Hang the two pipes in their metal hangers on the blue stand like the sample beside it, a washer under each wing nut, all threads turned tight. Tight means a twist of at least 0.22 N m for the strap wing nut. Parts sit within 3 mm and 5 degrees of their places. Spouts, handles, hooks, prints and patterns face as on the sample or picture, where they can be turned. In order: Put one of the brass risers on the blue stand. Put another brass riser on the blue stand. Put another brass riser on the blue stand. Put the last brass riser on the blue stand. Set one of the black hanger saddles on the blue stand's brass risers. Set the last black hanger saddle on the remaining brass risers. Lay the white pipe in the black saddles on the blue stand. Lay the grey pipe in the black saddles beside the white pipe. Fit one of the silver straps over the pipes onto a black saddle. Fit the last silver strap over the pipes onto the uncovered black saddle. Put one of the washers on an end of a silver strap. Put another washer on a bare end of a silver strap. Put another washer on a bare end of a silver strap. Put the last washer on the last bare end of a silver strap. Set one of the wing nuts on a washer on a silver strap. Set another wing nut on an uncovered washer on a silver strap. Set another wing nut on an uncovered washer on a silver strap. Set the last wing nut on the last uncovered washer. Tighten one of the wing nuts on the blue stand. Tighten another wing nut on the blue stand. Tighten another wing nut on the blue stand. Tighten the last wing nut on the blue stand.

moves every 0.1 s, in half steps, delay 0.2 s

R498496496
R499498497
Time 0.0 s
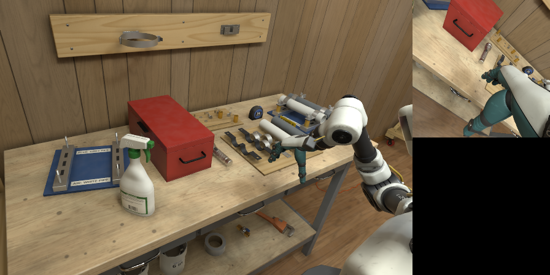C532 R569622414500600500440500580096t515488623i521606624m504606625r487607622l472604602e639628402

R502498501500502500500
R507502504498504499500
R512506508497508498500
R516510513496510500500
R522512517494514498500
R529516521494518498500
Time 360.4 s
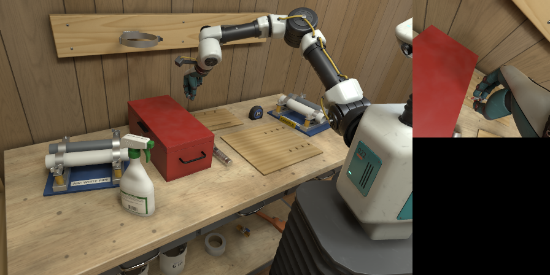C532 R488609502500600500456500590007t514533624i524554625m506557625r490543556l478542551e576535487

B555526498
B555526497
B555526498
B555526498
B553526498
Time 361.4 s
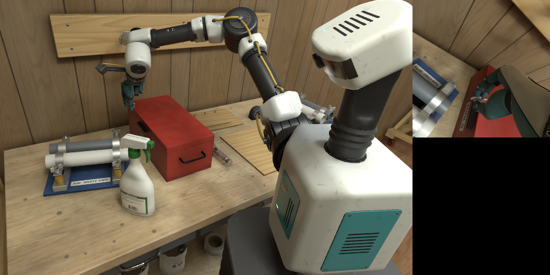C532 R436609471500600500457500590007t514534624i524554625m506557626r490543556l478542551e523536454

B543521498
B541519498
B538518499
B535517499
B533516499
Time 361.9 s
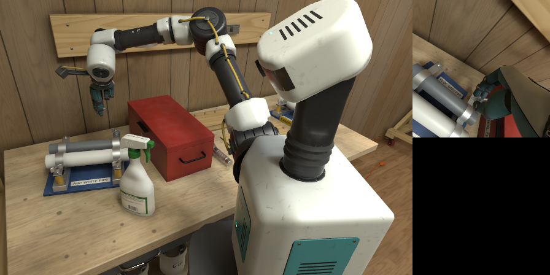C532 R415609458500600500458500591007t514534624i524554625m506557626r490543556l478542551e502536441

B530514499
B526513499
B523511499
B520510499
B517508499
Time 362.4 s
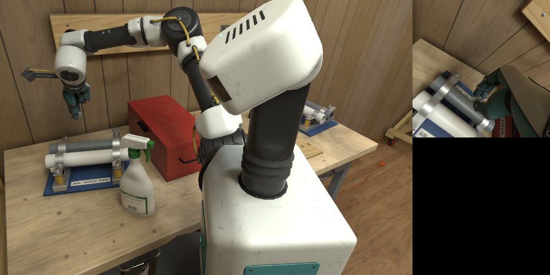C532 R399609449500600500458500591007t514534624i524554625m506557626r490543556l478542551e486536432

B513506499
B510504500
Ri498492497m500490495 B506503500
B503502500
hold
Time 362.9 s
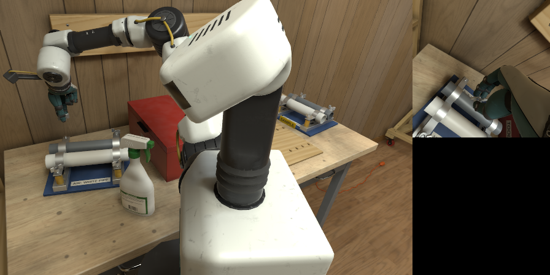C532 R392609445500600500458500591007t514534624i524554625m506557626r490543556l478542551e479536427

hold
hold
hold
R494502510500492500500
R485508526500482500500
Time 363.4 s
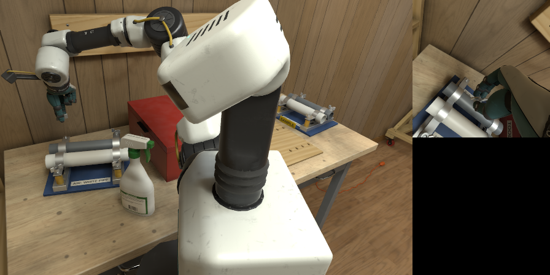C532 R391609445500600500458500591007t514534624i523554625m507557626r490543556l478542551e478536427

R473526549500470500500
R464542563500462500500
R459562571500454500500
R458574573499454502500
R465582561501460503500
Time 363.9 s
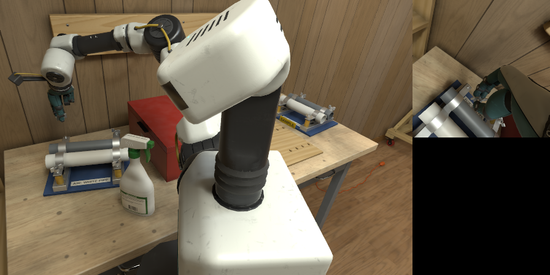C532 R386614453501600500443501582007t514534624i523554625m507557626r490543556l478542551e477542430

R475578546501472503500
R487562525502484504500
R495544511501492503500t502517494
R502522501
hold
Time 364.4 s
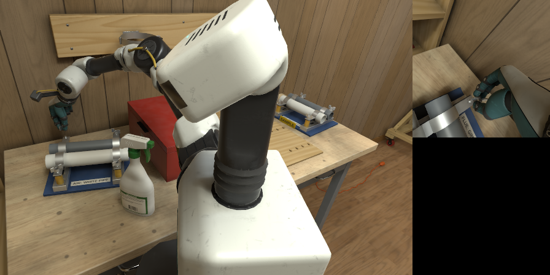C532 R378633467501600500422501563007t514534624i523554625m507557626r490543556l478542551e470555433

R504498498502500501500
hold
hold
hold
hold
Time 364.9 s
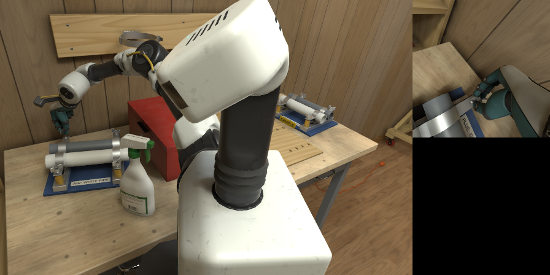C532 R378636467500600500421500562007t515534624i524554625m507557626r490543556l478542551e469557433

R503504495502500501500
R503512495
R503514495502500501500
R502510497
R504510498
R504508498502502501500
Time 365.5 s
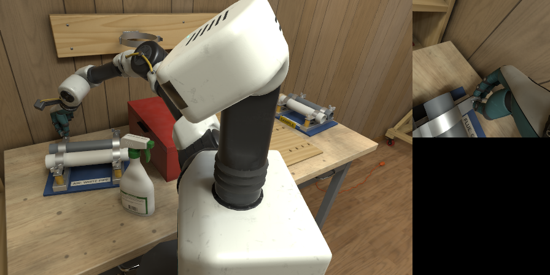C532 R378638467500600501421499562007t515534624i524554625m507557626r490543556l478542551e468557433

R504504498500510500500
R502498497500522500500
R502498497500538500500
R502498497501550498500
R502498497501560498500
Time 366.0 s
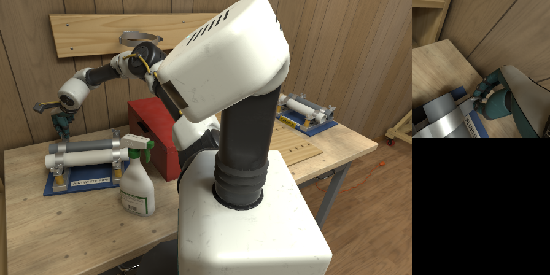C532 R378640467499600501425499567007t514534624i523554625m507557626r490543556l478542551e466557432

R504498498500566500500
R504498498500566500500
R504498498500560500500t504518494
R504498498500544500500
R504498498500530500500
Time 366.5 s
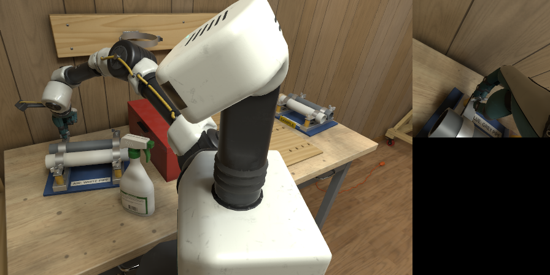C532 R378641468500600501465499594007t514534624i523554625m507558626r490543556l478542551e455555423

R502498497500516500500
hold
hold
Rt503513496i499495498m499492497
Rt501505499i500498499m500497499
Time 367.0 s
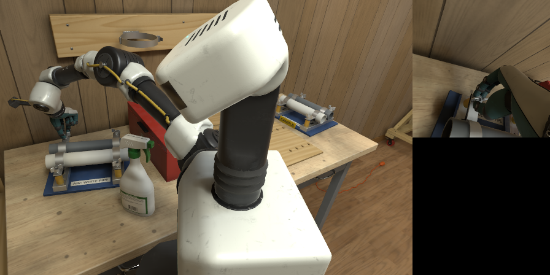C532 R378641468501600502488499599007t514534624i523554625m507558626r490543556l478542551e449557418

Rt500499500i500501500m500501500
Rt500497500i500503500m500503500
Rt500495500i500505500m500505500
Rt501489500i500515500m500512499r500498504l500498504
R504494498t501493500i500513500r500499503l500499503
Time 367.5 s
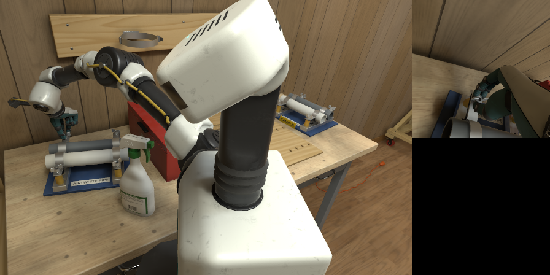C532 R378641468501600502488499599011t514532624i524556625m507560626r490543556l478542551e449557418

Rt501497500i500508500m500505500r500498506l501498506
Rr500500504l501500503
Rr500500504l500500503
R504494498r500500502l500500502
R504480498m500499500r500500502
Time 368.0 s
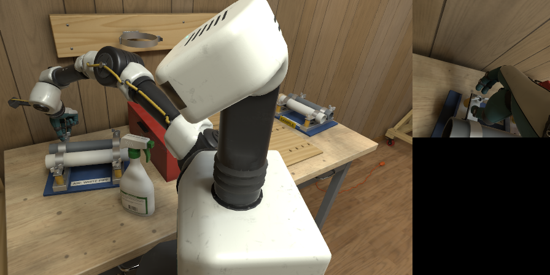C532 R378641467501600501488499599031t515524624i524570625m507570625r490541562l479540556e449557418

R504464498r500500502
R502454497l500500501
R504458498r500499501
R504472498r500499501
R504486498l501499501
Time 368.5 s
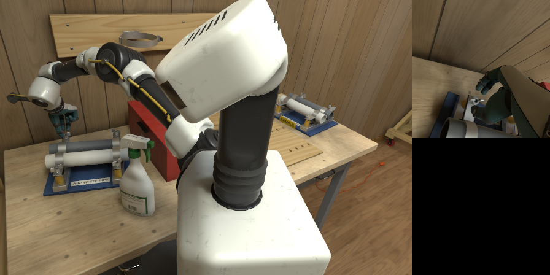C532 R378636468500600501488499599030t515524625i524570625m507569626r490541565l478540558e451554419

hold
hold
Rt504502500i500504501m500501500
Rt527514498i501519501m500512503r500499505l500500501
Rt547534486i502545492m500534503r498509534l500500514
Rt546551469i503563475m499564490r494552553l492522540
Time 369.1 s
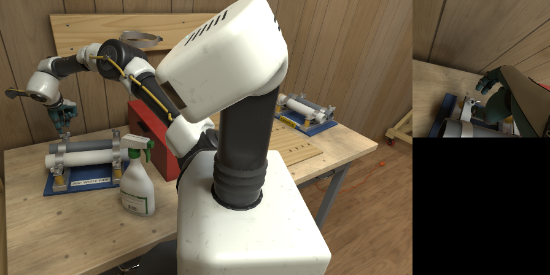C532 R378633468501600501488499599030t516525625i524571625m507569626r490540566l479539560e451553419

Rt520559457i501549475m498562480r492596529l481564536
Rt495548463i500523484m498544476r495587499l480579509
Rt487527479i500506494l489558485
Rt491508496i499498502m499506494r500512491l498523485
Rt497494506i493478517m499480513r500494504l500505496
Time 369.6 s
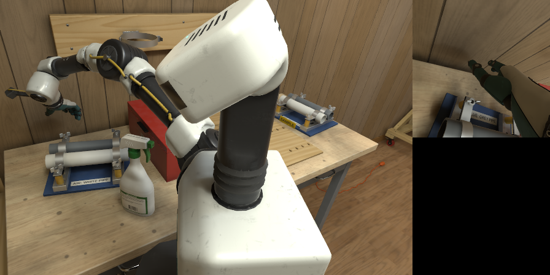C532 R378633468501600501488499599034t568593582i526639602m505645611r483626613l461597602e451553419

Rt493479512i490445527m499433519r502455516l502484511
Rt483466511i493423520m501403487r506414495l510440512
Rt471457501i498434505m502423457r507417458l517423482
Rt472464496m503464453r504454452l514443462
Rt481476493r502489471l510480466
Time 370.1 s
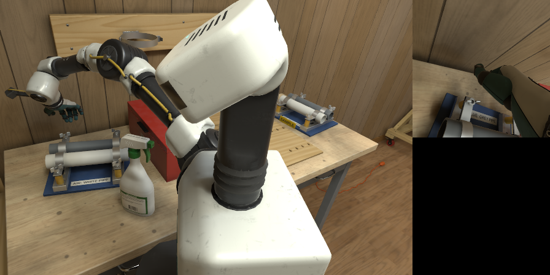C532 R378633468501600501488499599000t550582588i517587628m503580621r486586619l464595602e451553419

Rt492491495i500499500
Ri499502500r500500494l501499494
R503490499500498500500t496498497i499501500l500500496
R501482503500492500500t498498499i500499500l500501496
R499480509500484500500t497498499i500499500l500501498
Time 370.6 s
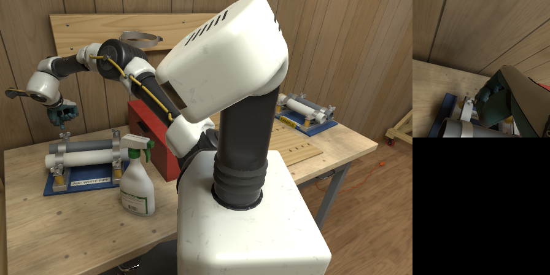C532 R378633468501600501488499599000t524546583i517548624m506544575r490540569l478538563e451553419

R497490512499476502500i500499500
R497506515497474501500i500501500
R498518511497480501500t500500499
R501518506500488500500
Ri500502501
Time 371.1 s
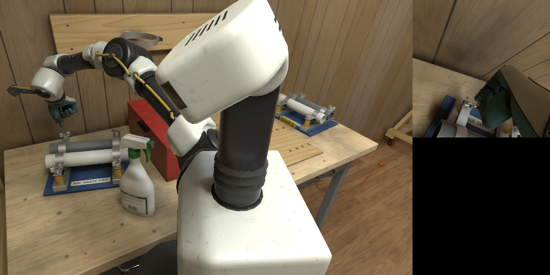C532 R377631470500600501474500597000t521544581i517547624m506544575r490540566l478539560e454553421

R502498497i500502501
hold
R504496498
R504498498
R504508498
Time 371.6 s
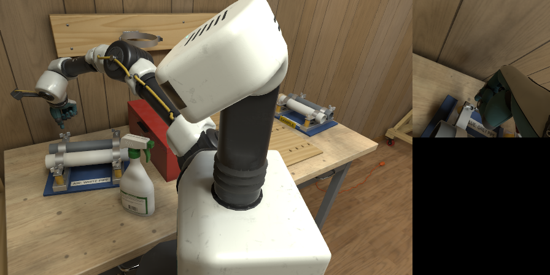C532 R376634471500600500469500595000t521544580i518547624m506544575r490540566l478539560e454555422

R504518498
R504524498
R508522498
R523514498
R540506497
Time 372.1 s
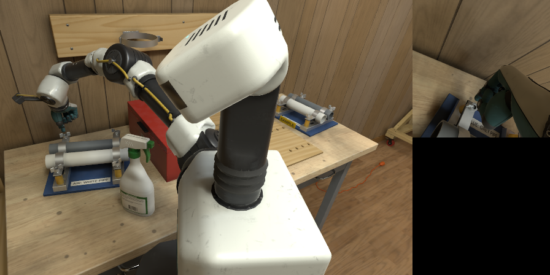C532 R376638471501600500469500595000t521544580i518547624m506544575r490540566l478539560e453556422

R542498482
R534496465
R513496454
R492498454i500497499
R468496468i500496499
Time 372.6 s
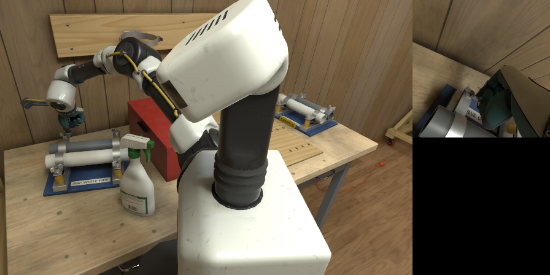C532 R383640468500600500469500595000t521544580i517551625m506544575r490540566l478539560e459553425

R458496485
R457496511499498502500i500496499
R469496530
R493498543
R519498541500500500500i499503501
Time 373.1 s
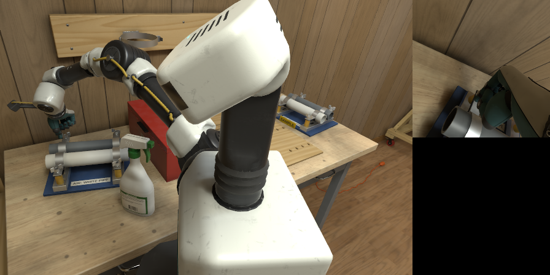C532 R376640464500600500469500595000t521544580i518544623m506544575r490540566l478539560e453554420

R540498526
R551498506i499505502
R551500480i499505502
R537500462i499503501
R510496452i499501500
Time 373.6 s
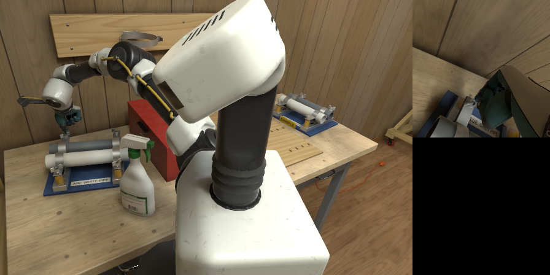C532 R380640471500600500469500595000t521544580i517548625m506544575r490540566l478539560e456556424

R485496453i500499500
R466498471i500497499
R458498492i500496499
R460496517i500498499
R473496535i500499500
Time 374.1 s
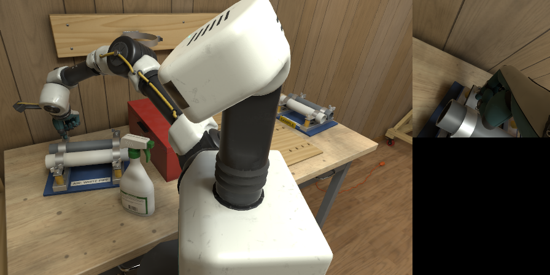C532 R380641463501600500469500595000t521544580i517550625m506544575r490540566l478539560e456552423

R498498544i499501500
R523498538i499502501
R543496523i499504502
R552498500
R547500475i499505502
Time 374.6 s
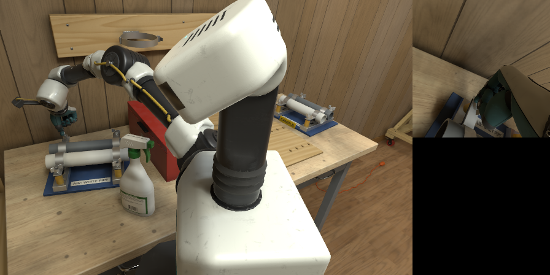C532 R376640471500600500468500595000t521544580i518544623m506544575r490540566l478539560e453557422

R530498457i499503501
R505496451
R482496455i500499500
R464496474
R454496497i500497499
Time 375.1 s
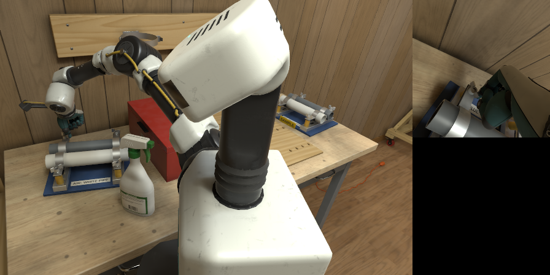C532 R383641465500600500469500595000t521544580i516554626m506544575r490540566l478539560e459553425

R460496522i500496499
R476498537
R503498543
R528498537
R546496518
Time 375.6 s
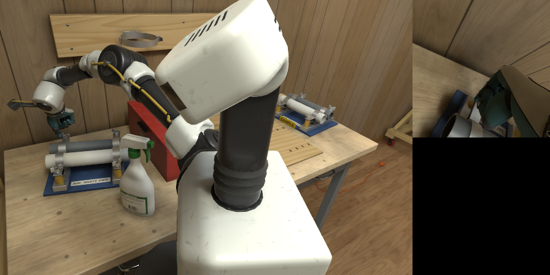C532 R374641467501600500469500595000t521544580i518544623m506544575r490540566l478539560e451557420

R553496496i499504501
R544496472i499503501
R524496456
R498496451i499501500
R475498458i500497499
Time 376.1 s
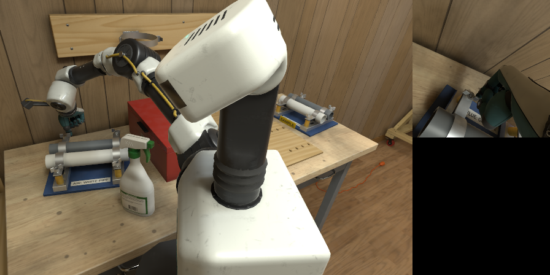C532 R383641469500600500469500595000t521544580i516553626m506544575r490540566l478539560e459554426

R463498481i500496499
R454496501i501496499
R465496525i500497499
R482496539
R509494541
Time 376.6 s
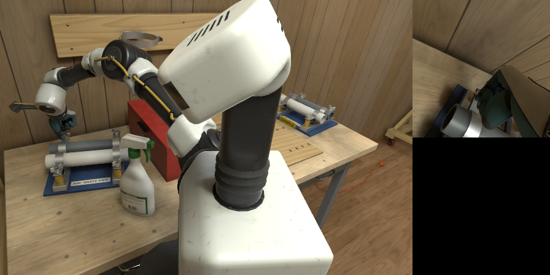C532 R376641464501600500469500595000t521544580i517546624m506544575r490540566l478539560e453554421

R530494534i499503501
R540494519
R539496502i499505502
R532496487i499504501
R522496476
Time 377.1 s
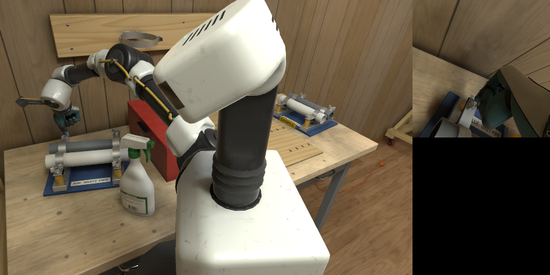C532 R379641471500600500468500595000t521544580i517547624m506544575r490540566l478539560e455557423

R516498472
R511498472i499500500
R507498474i500498500
R505498477
R505500482i502489497
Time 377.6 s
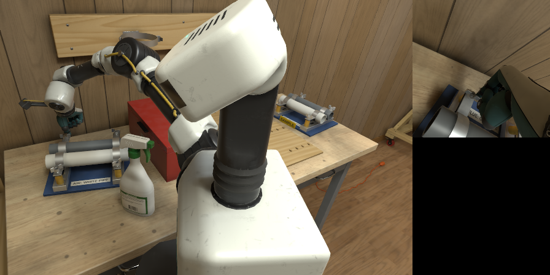C532 R382640468500600500469499595000t521544580i516556627m506544575r490540566l478539560e458553425

R504500486i502485496
Ri503483495
Ri503481495
Ri503481494
Ri503480494
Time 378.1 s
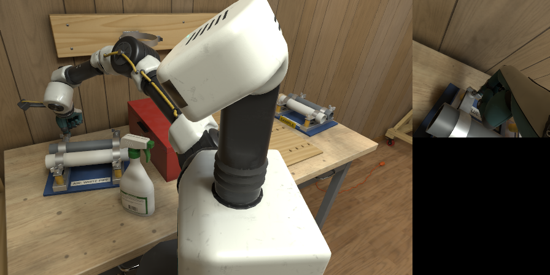C532 R382640467500600501469499595000t521544580i515559627m506544575r490540566l478539560e458553424

Ri504479493
Ri504478493
Ri504477492
R502500494
R502500508i503477491
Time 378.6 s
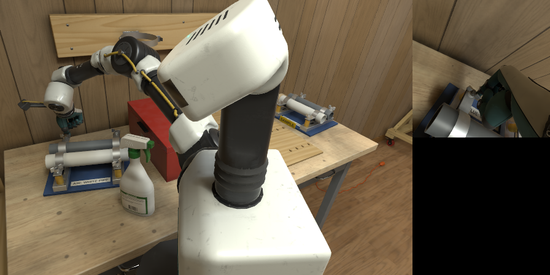C532 R382640467500600501469499595000t521544580i518557627m506544575r490540566l478539560e458553424

R504494517i504480492
R505482515i504481492
R506466506i503485493
R507448497
R507446478500494500500
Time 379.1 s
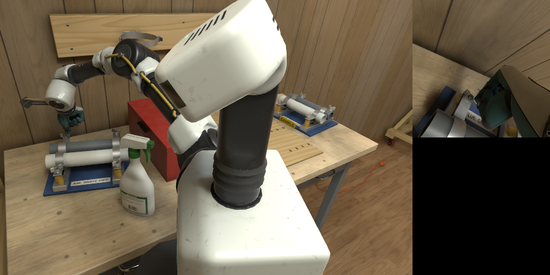C532 R382640471501600500469500595000t521544580i518542622m506544575r490540566l478539560e458554425

R509452456500490500500i499503501
R514466423500482500500i499506503
R520476392500476500500i499507503
R523486368500470500500i499507503
R524494356500468500500i499504501
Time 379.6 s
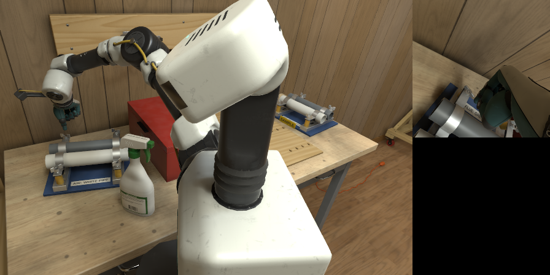C532 R383630461500600500461500592000t521544580i518542622m506544575r490540566l478539560e464547426

R523504360500468500500i499503501
R522514374498472499500
R517520399498478499500i500500501
R513522432498484499500
R508518462
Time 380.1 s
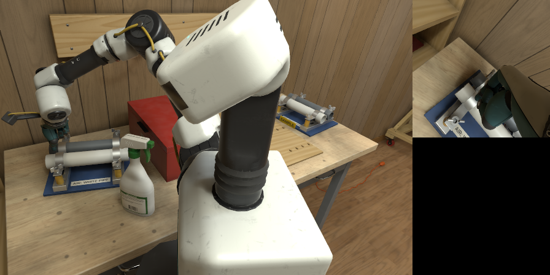C532 R388631429500600501439500580000t521544580i517548625m506544575r490540566l478539560e468537423

R505508484499496502500i500501500
R503500495
hold
Ri500502501
R502498497
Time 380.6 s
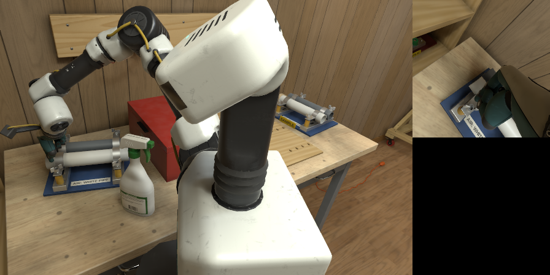C532 R389634422500600500435500576000t521544580i518546624m506544575r490540566l478539560e465535419

R501508498
R503520499i499501500
R503524499
R506522499
R520514506
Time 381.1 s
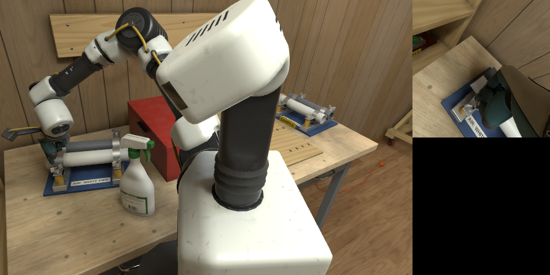C532 R389637422500600500435500576000t521544580i517546624m506544575r490540566l478539560e464536419

R537506509i500502501
R544500498
R542498479i500502501
R526498460
R505498451501500498500i500498499
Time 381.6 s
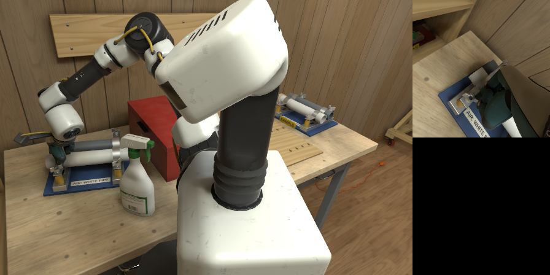C532 R395640423499600500435500576000t521544580i517550625m506544575r490540566l478539560e468539423

R480498456i500496499
R463498472
R457496496
R461498520
R480498539
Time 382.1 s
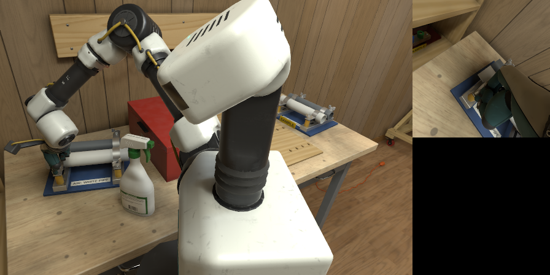C532 R393640415500600500435500576000t521544580i518546624m506544575r490540566l478539560e461534414

R501498543
R525496535
R543498523i499505502
R552500498i499504501
R545498474i499502501
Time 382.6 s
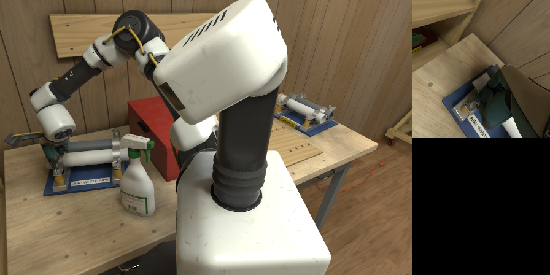C532 R391640423500600500435500576000t521544580i517547624m506544575r490540566l478539560e463537419

R524496456
R499496450i500499500
R477498459
R460498477i501494498
R454498501
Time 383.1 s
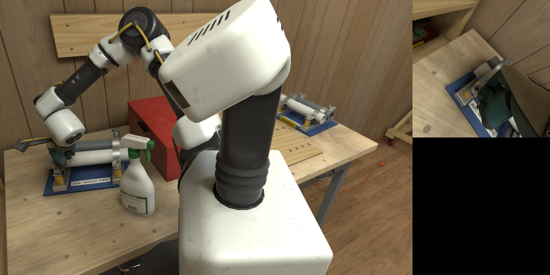C532 R397641417500600501435500576000t521544580i516552626m506544575r490540566l478539560e465535419

R462498523
R484498540i500501501
R507498545
R529496536i499503501
R546498518i498507503
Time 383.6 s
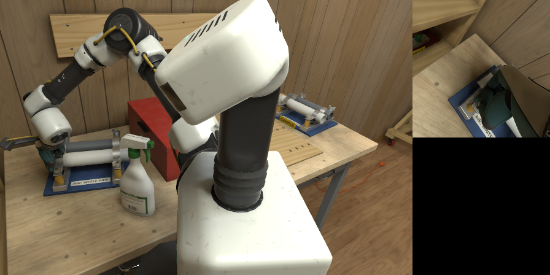C532 R389641420500600500435500576000t521543580i518543623m506544575r490540566l478539560e459536414

R552500493i498506502
R543498470
R519496455
R495496449
R473498461i500497499
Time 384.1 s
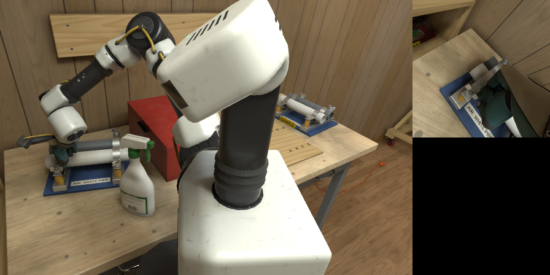C532 R398641421500600500435500576000t521544580i517551626m506544575r490540566l478539560e468539424

R458498480
R457498508i500498499
R467498529
R489498543
R511498543i499502501
